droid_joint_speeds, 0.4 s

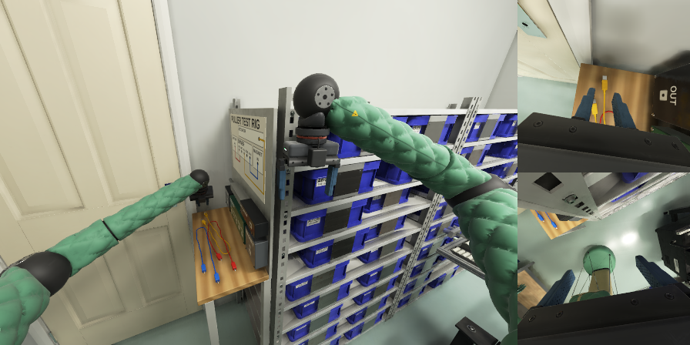R joints 95 49 -57 130 -63 115 -92, 510 -189 1268, 0 0 -100, 0 -100 0, 110. L joints 72 29 -65 83 47 -86 55, 1005 147 984, 49 7 -87, 15 -99 0, 32. Torso joints 656. Camera 157 -17 1456, 93 -15 -34, -16 -99 0

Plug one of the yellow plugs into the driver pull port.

[0.00, 0.00, 0.00, 0.00, 0.00, 0.00, 0.01, 0.00, -0.05, -0.17, -0.02, -0.25, -0.17, -0.08, 0.35, 0.71, 0.000]
